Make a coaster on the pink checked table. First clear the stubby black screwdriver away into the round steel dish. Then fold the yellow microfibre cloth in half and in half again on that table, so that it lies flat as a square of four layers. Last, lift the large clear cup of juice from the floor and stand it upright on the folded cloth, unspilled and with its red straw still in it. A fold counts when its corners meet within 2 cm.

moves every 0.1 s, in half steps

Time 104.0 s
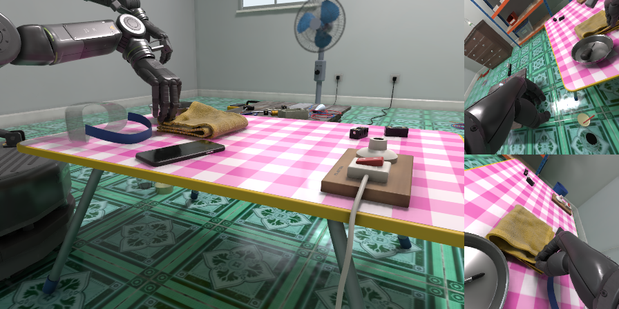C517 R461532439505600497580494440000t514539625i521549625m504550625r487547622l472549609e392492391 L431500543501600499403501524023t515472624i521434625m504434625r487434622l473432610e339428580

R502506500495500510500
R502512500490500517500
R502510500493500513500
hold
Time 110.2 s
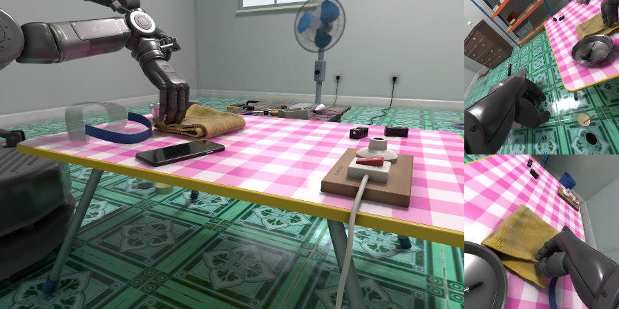C517 R464534439496600504579505439000t515537625i521553625m504551626r488549622l472550610e394491391 L431500543500600499403501524023t515472624i521434625m504434625r487434622l473432610e339428580

Rt500507500i500496500
Rt500508499i500495499m500496499
Rt500504499i500495499
Rt501516495i499494498m501494497
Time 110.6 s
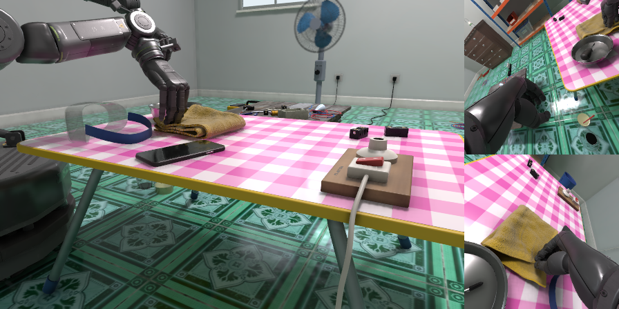C517 R464534439496600504579505439000t515538626i522549625m504550627r488548622l472549610e394491392 L431500543500600499403501524023t515472624i521434625m504434625r487434622l473432610e339428580

Rt502527488i498489495m501491495
R498494498502498502500t504536482i498485492m501488493
R496486500t504533483
R494482503
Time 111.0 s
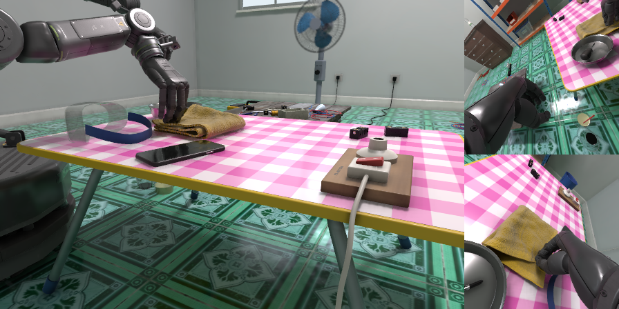C517 R463533439495600504580506440000t514545624i521551625m507547625r488547622l472549610e394491391 L431500543500600499403501524023t515472624i521434625m504434625r487434622l473432610e339428580

R489484511t504529485m498491495
R482490514
R480496514i498482492l500499500
R485498513
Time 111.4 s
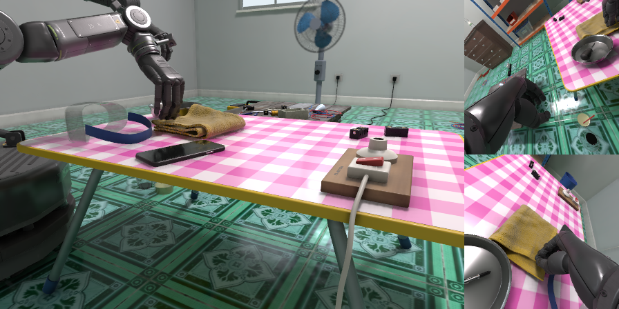C517 R460531442495600504580506440000t515546623i522552626m506547625r488547622l472549610e393492393 L431500543501600499403501524023t515472624i521434625m504434625r487434622l473432610e339428580

R491498507
Rt501508497i499492497m499501499r500503500l500504500
Rt501507497i499493497
Rt501509497i499492497
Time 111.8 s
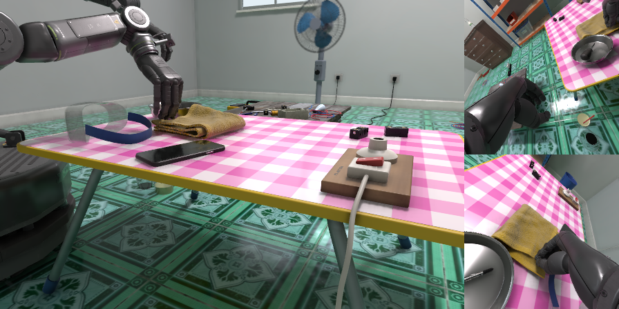C517 R460531442495600504580506440000t515545624i522552626m505548625r488550622l472552610e392492393 L431500543500600499403501524023t515472624i521434625m504434625r487434622l473432610e339428580

Rt501513495i498490496m500498498
Rt501511496i499492497m500499499
R500494498t501505497i499495498m499502500r500503500l500503500
R502486496498500500500t500493499i500507501m499508501r500507500l499508500
R505482492494502495500t500484500i501511500m499513501r500512500l500509500
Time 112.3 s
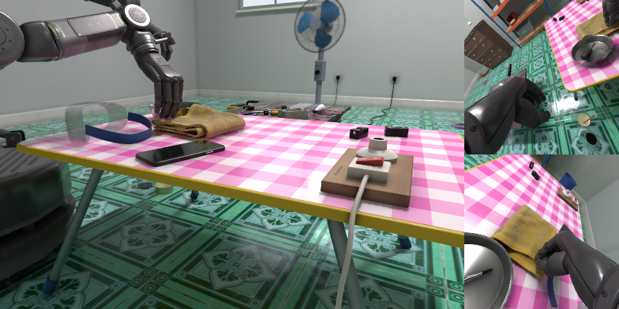C517 R460530442495600503580506440000t515542623i522556626m503554625r488555622l472558610e393492393 L431500543500600499403501524023t515472624i521434625m504434625r487434622l473432610e339428580

R507486491491502489500t500483501i501512501m499510501r500508499l500510500
R507496491493500489500t500489501i500507499m500509500r500508500
R505506492495500493500l501505500
R503508494m501503500
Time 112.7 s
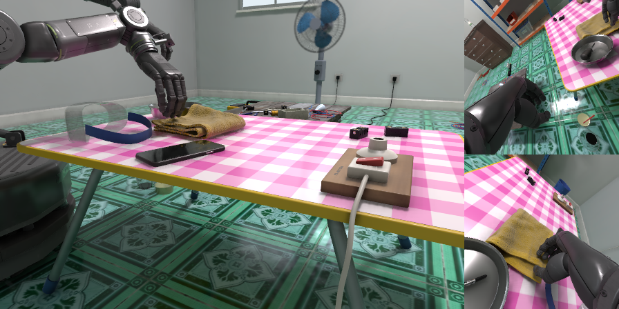C517 R461530440501600498580498439022t515528624i522565625m503565625r488565622l473567610e393492393 L431500543500600499403501524023t515472624i521434625m504434625r487434622l473432610e339428580

R500504498498500498500
Rt500501501i499500500
hold
Rt500501500
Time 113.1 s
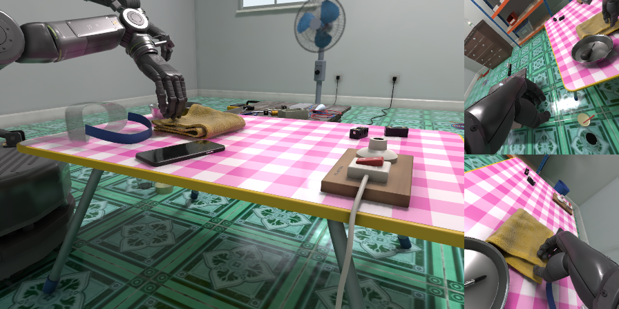C517 R461530440502600498580497440021t515529625i521565625m504565626r488565622l473567610e393492393 L431500543500600499403501524023t515472624i521434625m504434625r487434622l473432610e339428580

R502498502502500502500
R507500511506500505500
R512504519507500507500
R510510517
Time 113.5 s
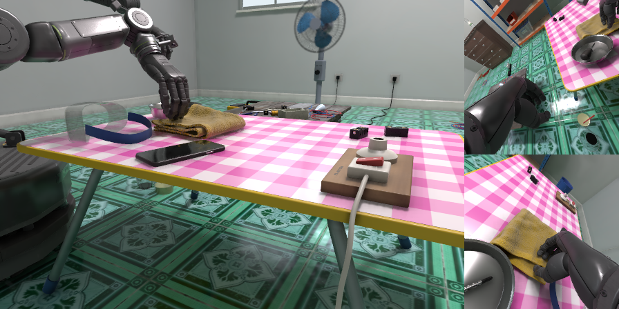C517 R463531443498600501580502439021t515529624i521565625m504565626r488565622l473567610e394491395 L431500543500600499403501524023t515472624i521434625m504434625r487434622l473432610e339428580

R509516513e513496507
R504518504e508498501
R502514500502500500500
hold
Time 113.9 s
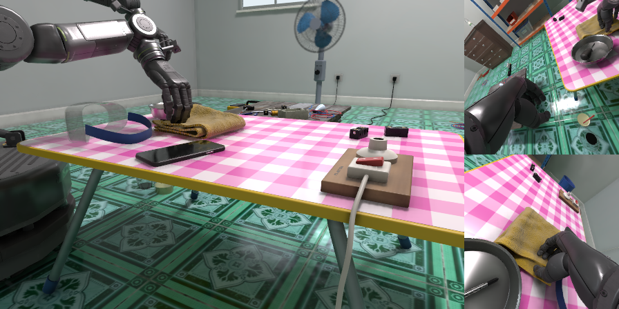C517 R464534444498600502580503440021t515529624i521565625m504565625r488565622l473567610e396491396 L431500543500600499403501524023t515472624i521434625m504434625r487434622l473432610e339428580

hold
hold
R498502500
hold
R500502500
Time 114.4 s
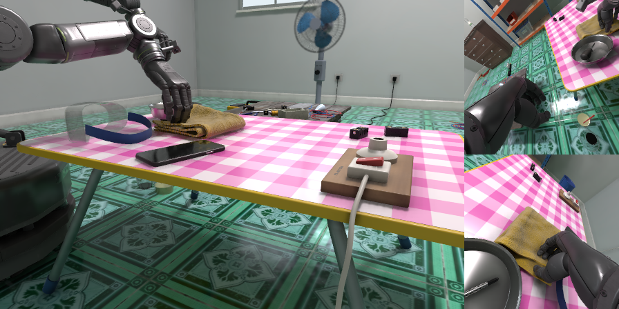C517 R464534444498600502580503440021t515529624i521565625m504565625r488565622l473567610e395491396 L431500543500600499403501524023t515472624i521434625m504434625r487434622l473432610e339428580

R500504500
hold
Ri501500500
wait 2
R498502500495498493500
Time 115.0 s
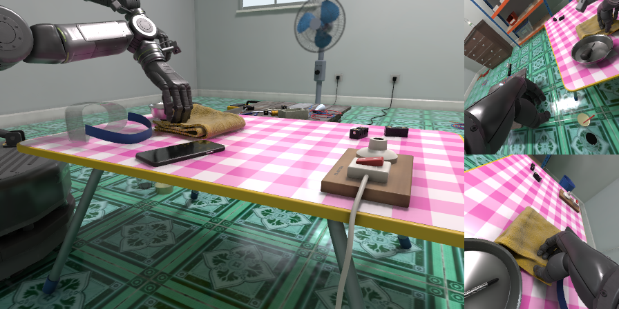C517 R464535444498600502580502439020t515529624i521564625m504564625r488565622l473567610e395491396 L431500543500600499403501524023t515472624i521434625m504434625r487434622l473432610e339428580

R496500502489498487500m500501500r499500500
R494502501487500485500
R496500502487500485500i500501501
R496500502491500489500
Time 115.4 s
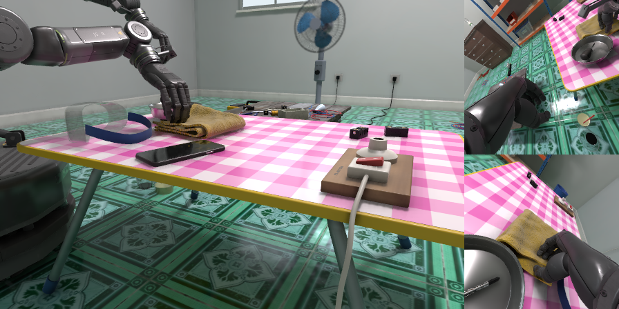C517 R464535444506600495580492440020t515529624i521564625m504564625r487565622l473567610e394491396 L431500543500600499403501524023t515472624i521434625m504434625r487434622l473432610e339428580

hold
Rt500499500
Rr501500499
hold
Rt500504501i500494500m500496501r500495500l500495500
R498500500t500504500r500497501
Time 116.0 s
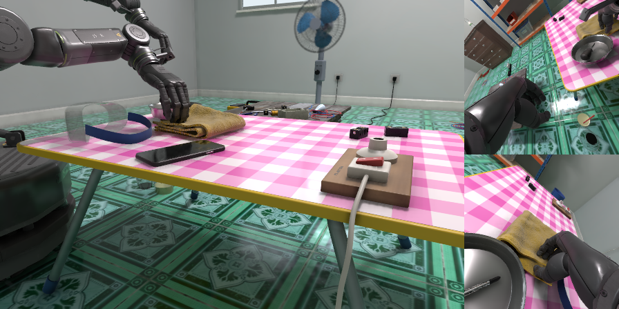C517 R463535444510599492579487440019t515530624i521563626m504564625r488564621l473566610e394491397 L431500543501600499403501524023t515472624i521434625m504434625r487434622l473432610e339428580

R496500502t500505500i500492499m500495500r500496500l500494500
R494500503t500506500i500492499m500494500r500495500l500494500
R494502503i500492499m500494499r500495500l500494500
R494502503t500506499i500492499m500494499r500495500l500494499
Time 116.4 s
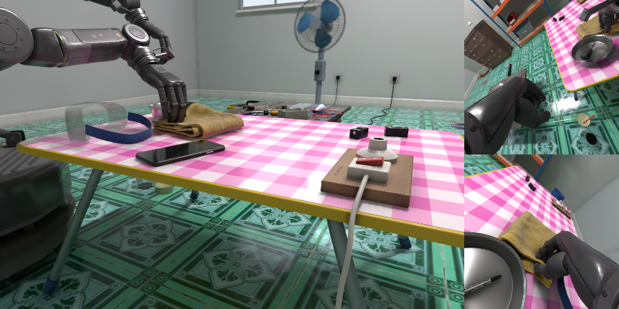C517 R463535445510599492579487440008t515534625i522557626m504558626r487558622l473558610e394491397 L431500543501600499403501524023t515472624i521434625m504434625r487434622l473432610e339428580

R494502503t500508499i499492499m500494499r500495500l500494499
R494500503i499497499m500494500r500495500l500495500
R494502501t500503499m500494500r500494500l500496500
Rm500493499r500494500l500496500
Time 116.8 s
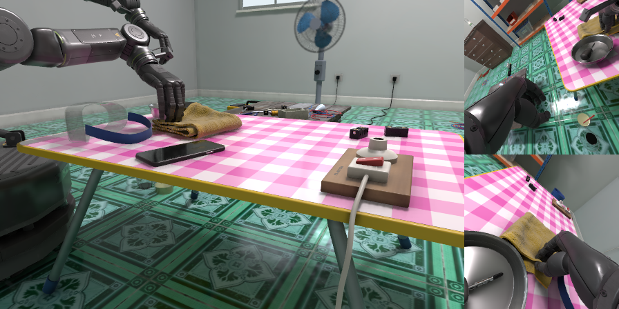C517 R462534445510599492579487440002t515537625i521554626m504554627r487552622l472551609e394491398 L431500543500600499403501524023t515472624i521434625m504434625r487434622l473432610e339428580

R496502500t500505499i500496499m500497499r500495499
Rt501517495i500491497m501496497
Rt503528489i499485494m501493495
Rt504534483i498481491m501490494
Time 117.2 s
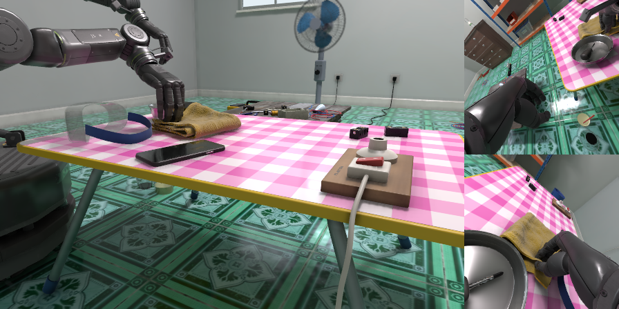C517 R462535445510599492579487440000t515539625i522553626m504553626r487548621l472549609e394491398 L431500543500600499403501524023t515472624i521434625m504434625r487434622l473432610e339428580

Rt504533484
R498500500
R498494500504500504500
R498486500507500509500
R498480498509500511500
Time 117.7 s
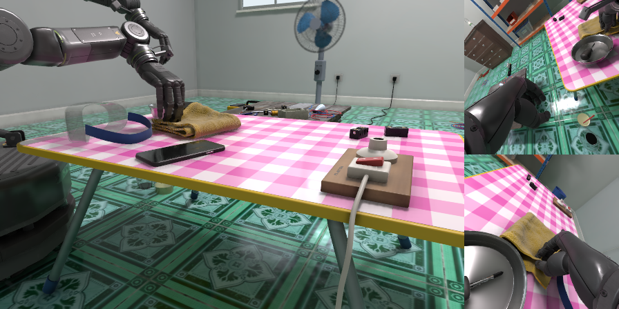C517 R462533446507600494580490440000t515541624i522554626m504553626r487548621l472549609e394491397 L431500543500600499403501524023t515472624i521434625m504434625r487434622l473432610e339428580

R498478498509500509500
R500484498
R500492500504500502500
hold
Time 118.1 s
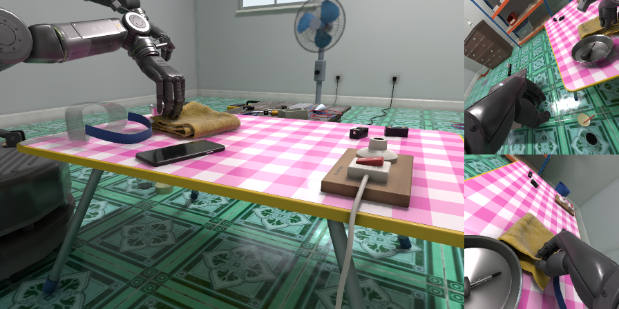C517 R461531446503600498580496440000t515541624i522554626m504553626r487548621l472549609e394491397 L431500543501600499403501524023t515472624i521434625m504434625r487434622l473432610e339428580

hold
hold
R498506498498500500500
R498516498496500498500
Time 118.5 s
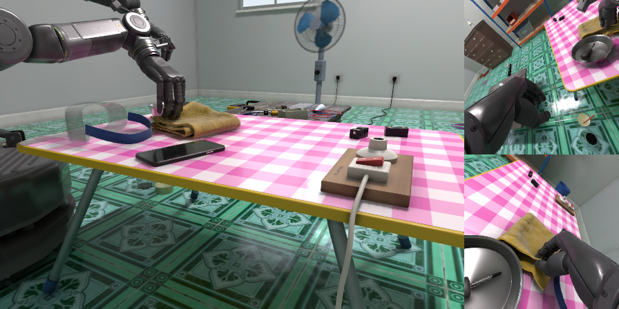C517 R461532446503600498580496440000t515541624i522554626m504553626r487548621l472549609e394491397 L431500543501600499403501524023t515472624i521434625m504434625r487434622l473432610e339428580

R502518496
R509514491
R515506487
R518502486
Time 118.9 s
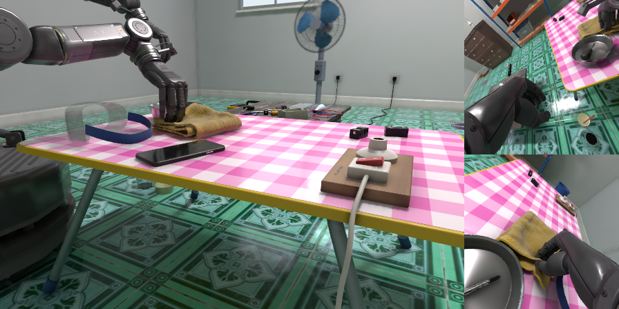C517 R464534444504600497580495440000t515541624i522553626m504553626r487547621l472549609e394491397 L431500543501600499403501524023t515472624i521434625m504434625r487434622l473432610e339428580

R511500489
hold
hold
hold
Rt503528487i497483493m501492496r500501501l500502500
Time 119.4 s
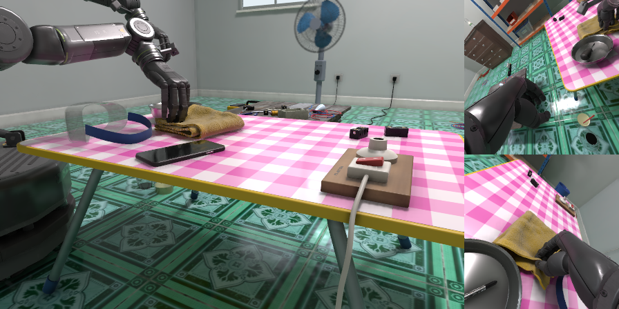C517 R465534443504600497580495440000t515541624i522553626m504553626r487547621l472549609e395491396 L431500543500600499403501524023t515472624i521434625m504434625r487434622l473432610e339428580

Rt501513494i498494497m500499498r500507501l499506501
Rt501496499i500505499m500507499r500512501l499512501
Rt501490500i502511500m500510500r500510500l500512500
Rt501489501i501509500m500510501r500507499
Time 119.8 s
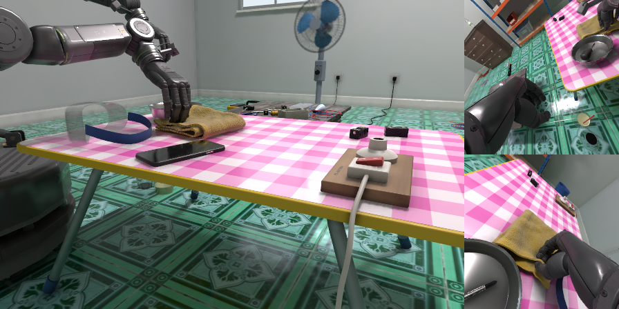C517 R465534443504600497580495440010t515535624i521560625m504560625r487558622l472561610e395491396 L431500543500600499403501524023t515472624i521434625m504434625r487434622l473432610e339428580

Rt500491501i501508500m500507501r500506500l501506499
Rt500497500m500505500
Rm500503500
Rt500501500
Rt500505499i500500499r500498500l500497500
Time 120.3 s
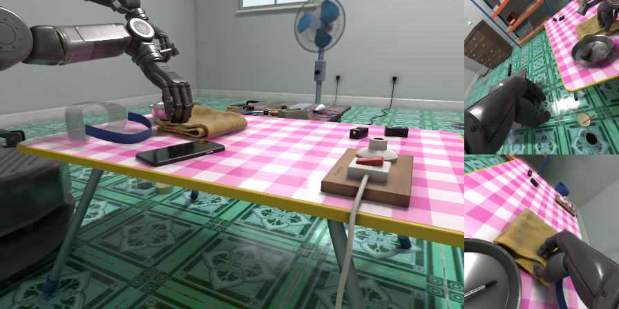C517 R464534443504600497580495440020t515530624i521565625m504565625r487563622l472565609e395491396 L431500543501600499403501524023t515472624i521434625m504434625r487434622l473432610e339428580

R498498502t501512497i500495499m500498500
R496496502t502518494i499492498m500495499r500498500
R496494504t502518494i499490498
R496492502t501509497i500494499m500496499r500499500l500499500
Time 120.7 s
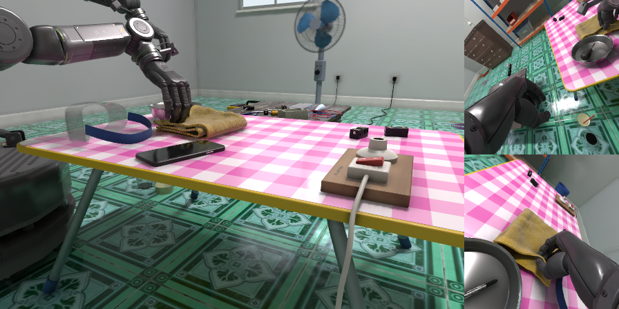C517 R464534444504600497580495440001t516545620i521560624m504561624r487561622l472562609e394491396 L431500543500600499403501524023t515472624i521434625m504434625r487434622l473432610e339428580

R498492502t500503499i500496499r500498500
R498492500t500499500i500497499m500499500r500498500l500498500
Rt499497502i500499500m500500501r500498500e508498499
Rt499495502m500501501
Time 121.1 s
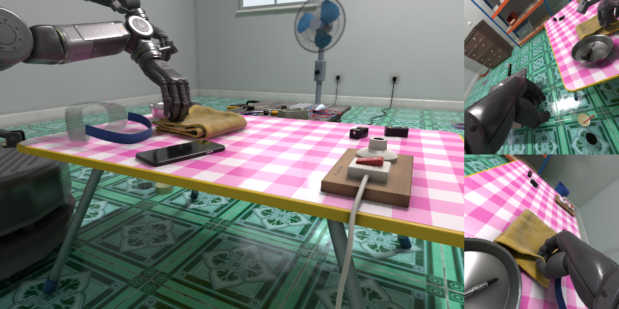C517 R464533444504600497580495440002t516543621i521560624m504560624r487559622l472561609e395491396 L431500543501600499403501524023t515472624i521434625m504434625r487434622l473432610e339428580

R500496498t499495502i500501500
Rr500499500l500498500
Rt500497501i500501501
Rt500497501
Rt501505499i500497500m500499500
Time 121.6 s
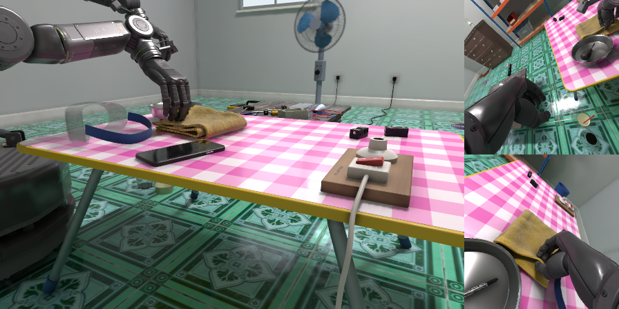C517 R464532444504600497580495440009t515538623i521561625m504561625r487557622l472558609e395491396 L431500543500600499403501524023t515472624i521434625m504434625r487434622l473432610e339428580

Rt502516494i500491497m500496498r500499500
Rt503525488i499486494m500493497
Rt503522489i499487495m500493497r500499500l500499500
hold
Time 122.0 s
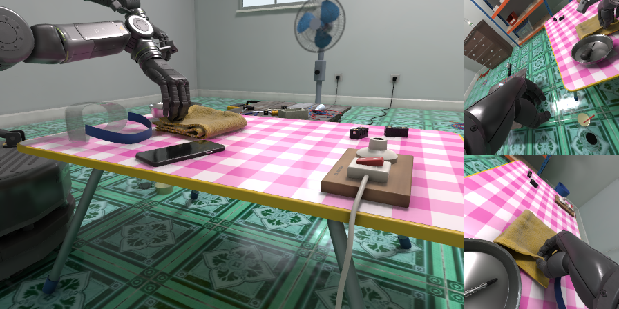C517 R464532444504600497580495440000t516545621i521558624m504557623r487556622l472558609e395491396 L431500543500600499403501524023t515472624i521434625m504434625r487434622l473432610e339428580

Rt503520490
Rt503520490i500486495r500499500
Rm501495499l500499500
Rt503520490r500499500
Rt502521489i498485494m500495498r500499500
Rm500495498r500499500l500499500
Rr500499500
R494494503500502498500
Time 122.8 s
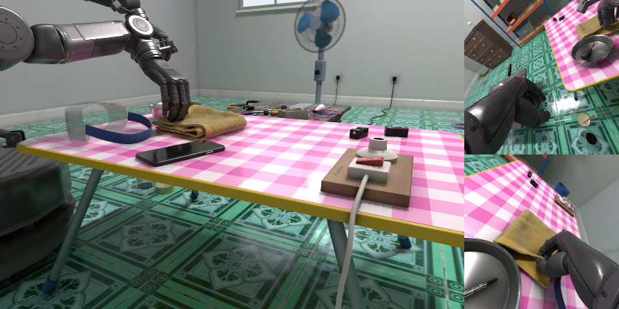C517 R464532444504600497580495440000t516546621i521559625m504556624r487554622l472556609e395491396 L431500543500600499403501524023t515472624i521434625m504434625r487434622l473432610e339428580

R489488509
R482488514
R480494514
R479498514
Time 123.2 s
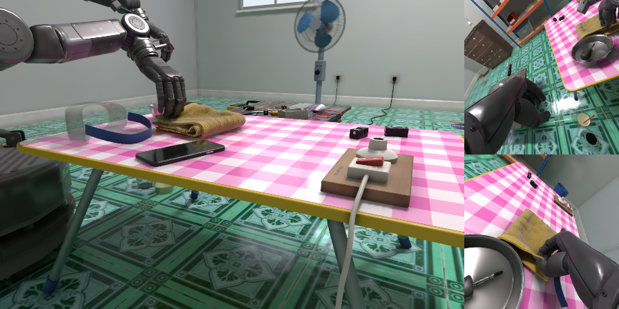C517 R460531447505600497579494439000t516546621i521559625m504556624r487554622l472556609e394491398 L431500543500600499403501524023t515472624i521434625m504434625r487434622l473432610e339428580

R481500512
hold
R496500504
hold
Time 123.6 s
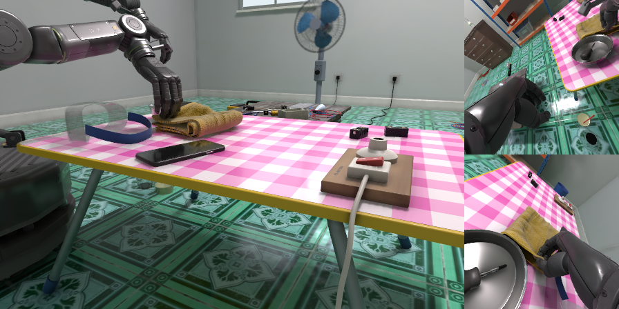C517 R459531448504600497579494439000t516546621i521559625m504556624r487554622l472556609e392491399 L431500543500600499403501524023t515472624i521434625m504434625r487434622l473432610e339428580

hold
hold
R500506498506500503500
R500514496510498503500
R505516490510498503500
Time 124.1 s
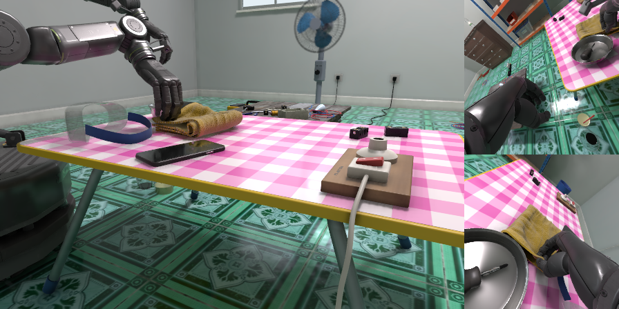C517 R459533448503600501580498440000t516546621i521559625m504556624r487554622l472556609e392492398 L431500543500600499403501524023t515472624i521434625m504434625r487434622l473432610e339428580

R513508487508500503500
R518502486
R518500486
R511500489
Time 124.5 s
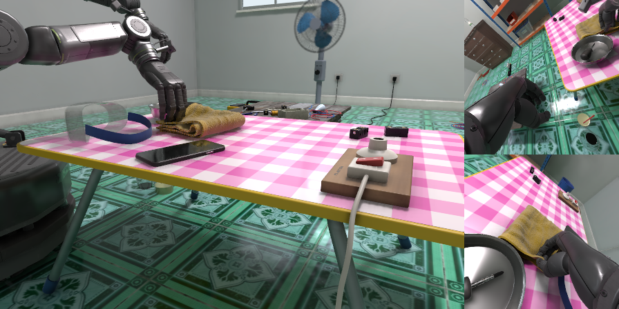C517 R462534446502600503580500439000t516546621i521559625m504556624r487554622l472556609e393492396 L431500543500600499403501524023t515472624i521434625m504434625r487434622l473432610e339428580

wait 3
R498498500t502518491i499487495m500496498r500501500l500501500
R498496500t501504498i500495498m500502500r500505500l500505501
R496496502t499488502i500503500m500508501r500510500l500508501
R496494502t499483503i500507501m500510502r500511500l500507500
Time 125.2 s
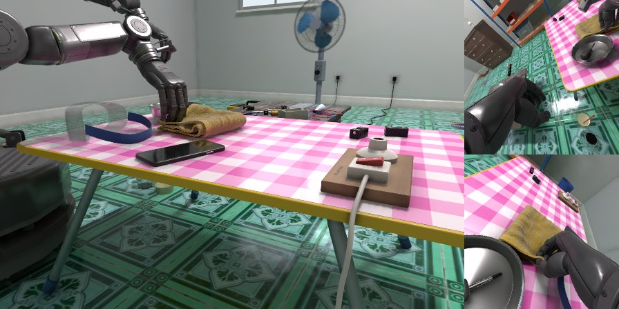C517 R462534446502600503580500439000t516543622i521559625m504558624r487559621l472561610e393492396 L431500543500600499403501524023t515472624i521434625m504434625r487434622l473432610e339428580

R494494503t499482503i500507501m500508502l501507500
R494496503t500491501i500506501m500505501
R493498505i500501500m500501500l500503500
R491498505
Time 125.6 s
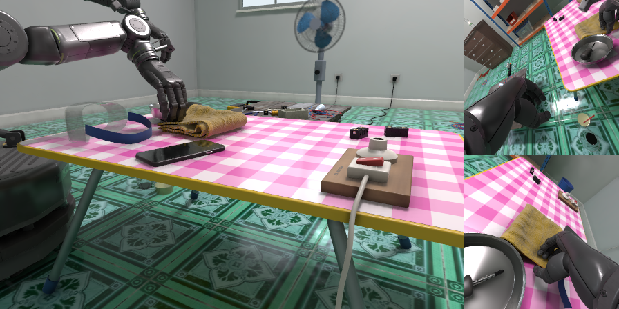C517 R461534446502600503580500439024t515528624i521566626m504566625r487566621l473567610e392492396 L431500543500600499403501524023t515472624i521434625m504434625r487434622l473432610e339428580

R489498507t500501500
R487498507
R487498507
R487498507
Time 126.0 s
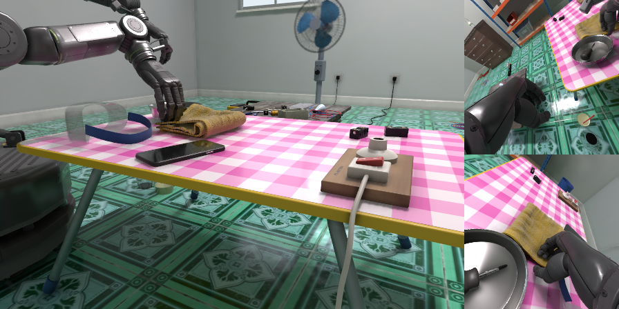C517 R459534448502600503580500439022t515528624i521566625m504566625r487566621l472568609e391492397 L431500543500600499403501524023t515472624i521434625m504434625r487434622l473432610e339428580

R489498509
R489498507
R491492505e504500500
R494482501
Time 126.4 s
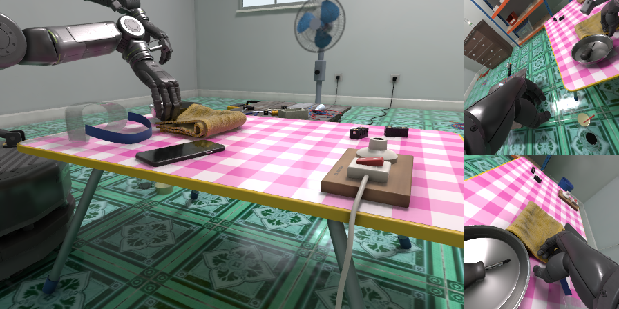C517 R457533450502600503580500439022t515529624i521566625m504566625r487566621l472568609e390492398 L431500543500600499403501524023t515472624i521434625m504434625r487434622l473432610e339428580

R502466498
R509452493
R518436486
R526428479
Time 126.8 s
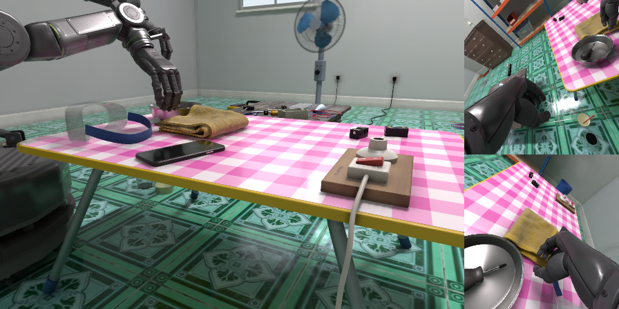C517 R458526449502600503580500439022t515529624i521566625m504566625r487566621l472568609e393492398 L431500543501600499403501524023t515472624i521434625m504434625r487434622l473432610e339428580

R533426469
R536434461e538488484
R532448461
R523464468
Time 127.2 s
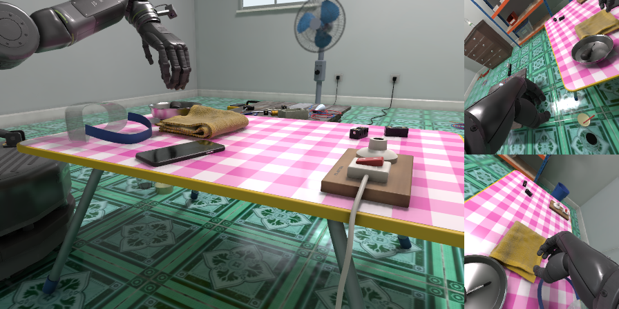C517 R465512442502600503580500439022t515529624i521566625m504566625r487566621l472568609e399490395 L431500543501600499403501524023t515472624i521434625m504434625r487434622l473432610e339428580

R512482481
R505492492
hold
hold
hold
